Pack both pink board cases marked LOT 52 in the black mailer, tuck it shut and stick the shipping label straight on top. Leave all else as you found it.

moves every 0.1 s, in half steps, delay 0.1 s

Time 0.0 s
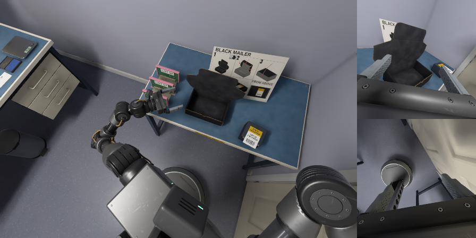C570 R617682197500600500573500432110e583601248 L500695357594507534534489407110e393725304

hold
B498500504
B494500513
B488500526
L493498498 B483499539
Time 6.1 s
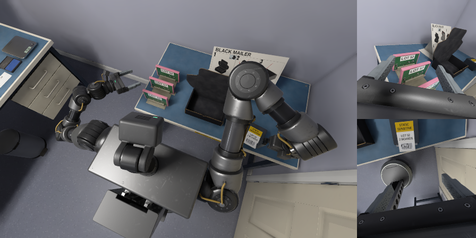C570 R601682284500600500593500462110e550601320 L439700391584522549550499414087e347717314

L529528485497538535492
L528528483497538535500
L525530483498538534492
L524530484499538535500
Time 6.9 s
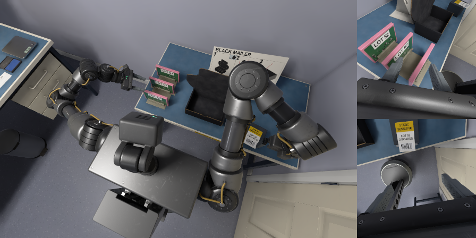C570 R601682284500600500593500462110e550601320 L450712385577564503498507400054e348690348

L521526487498538537492e572464589
L521524487498538534500e575456583
L519522488498536534500e565436573
L510514493499524523500e541448546
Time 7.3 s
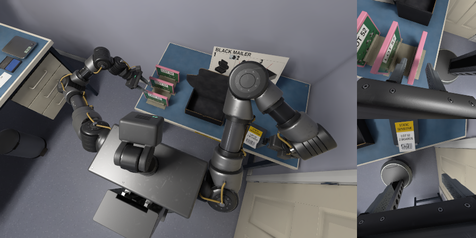C570 R601682284500600500593500462110e550601320 L454717382558580484470502405044e362683366

Le517474519
hold
hold
hold
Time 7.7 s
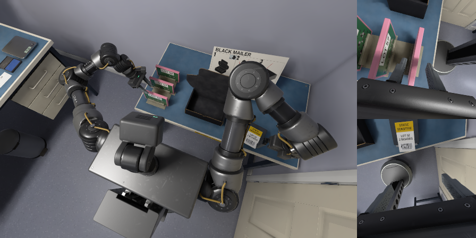C570 R601682284500600500593500462110e550601320 L455719382551584479463499407044e367676372

L514520495499500501497e505502503
L528540489497500503494e508496506
L535552488496500501500e514498509
L532548488496498501488e516504509
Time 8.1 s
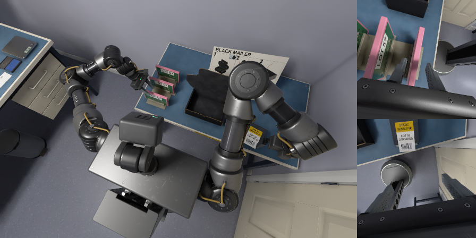C570 R601682284500600500593500462110e550601320 L458724380550584478463497407038e368676372

L526542490e515506508
L520532493e512500508
L512518495e503496503
hold
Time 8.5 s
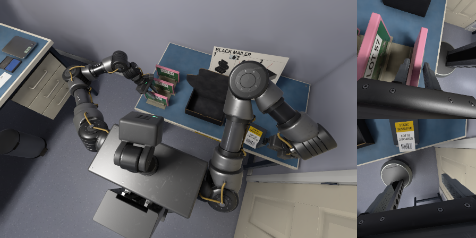C570 R601682284500600500593500462110e550601320 L463732379549584477464496407031e371676374

hold
L500500500500500500481
hold
hold
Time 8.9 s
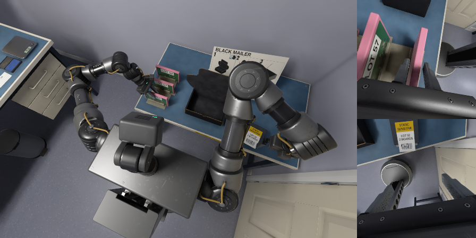C570 R601682284500600500593500462110e550601320 L463732378550584477464496407029e371676374

hold
hold
hold
L499500499500500500495
hold
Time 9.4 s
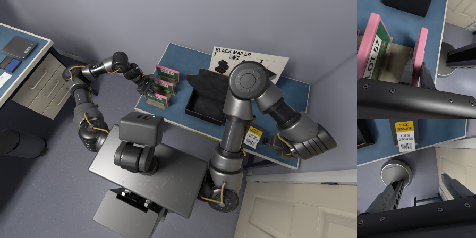C570 R601682284500600500593500462110e550601320 L463732379550584478464496407016e371676374

hold
L500476500
L500448500e502464509
L506418500e502440511
L513402496e506426513
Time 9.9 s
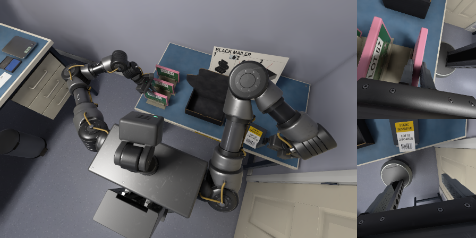C570 R601682285500600500593500462110e550601320 L463728379550584478464496407016e371673375

L527400492501500499500e517430519
L547406487507502496500e529432520
L571430477514502495500e548448527
L589454471522500491500e564466529
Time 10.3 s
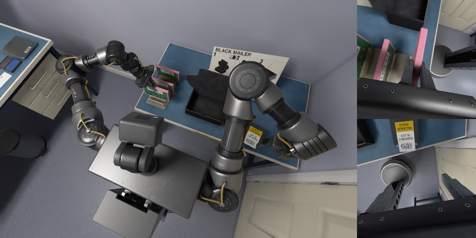C570 R601682284500600500593500462110e550601320 L468709377551584479464499407016e374659378

Re501500501 L602476467525500489500e579482534
L609486469528500489500
L610494482530500489500
L612492496533500486500
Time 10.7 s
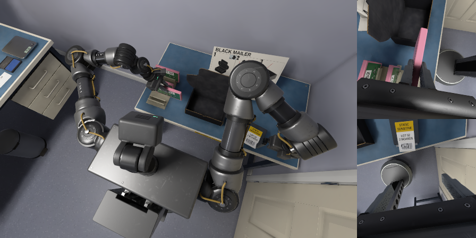C570 R601682284500600500593500462110e551601321 L488702371555583493464516408016e390654385

L610500515535500485500
L608508527535500485500
L604518517532500488500
L604528496528500489500
